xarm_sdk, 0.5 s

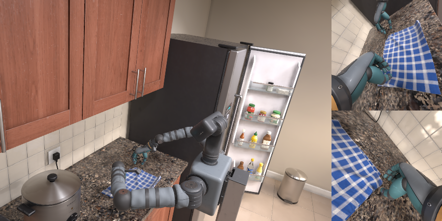R 551 -244 964, 4 2 -100, 93 36 5, 34, tips 14 22 123, 22 71 126, 3 70 126, -13 70 122, -28 72 109. L 491 39 989, 2 -4 -100, -47 88 -4, 8, tips 15 -35 125, 21 -59 125, 4 -58 125, -13 -59 122, -28 -61 109. Camera -118 1004 1886, 37 -86 -35, -89 -43 14
right.set_servo_cartesian([550.6, -244.1, 964.2, 177.2, -0.1, 111.1])
right.set_gripper_position(298)
right.move_thumb(14.3, 22.1, 123.5)
right.move_index(22.1, 71.2, 126.3)
right.move_middle(3.1, 70.4, 125.7)
right.move_ring(-12.6, 70.1, 121.9)
right.move_little(-27.6, 71.7, 109.4)
left.set_servo_cartesian([491.2, 39.3, 988.7, -177.5, 0.0, -152.2])
left.set_gripper_position(74)
left.move_thumb(15.3, -35.0, 124.6)
left.move_index(21.2, -58.5, 125.4)
left.move_middle(3.8, -58.2, 125.1)
left.move_ring(-12.8, -58.7, 121.6)
left.move_little(-28.0, -60.7, 109.3)

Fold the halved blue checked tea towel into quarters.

right.set_servo_cartesian([567.1, -263.4, 954.2, 177.0, 0.1, 129.3])
right.set_gripper_position(283)
right.move_thumb(15.3, 24.2, 124.2)
right.move_index(21.4, 70.2, 125.2)
right.move_middle(3.8, 70.5, 125.6)
right.move_ring(-12.7, 70.6, 121.8)
right.move_little(-27.7, 72.3, 109.5)
left.set_servo_cartesian([491.2, 39.8, 988.4, -177.5, 0.0, -152.2])
left.set_gripper_position(75)
left.move_thumb(15.4, -34.8, 124.7)
left.move_index(21.2, -58.6, 125.3)
left.move_middle(3.8, -58.0, 125.0)
left.move_ring(-12.8, -58.8, 121.6)
left.move_little(-28.0, -60.8, 109.2)
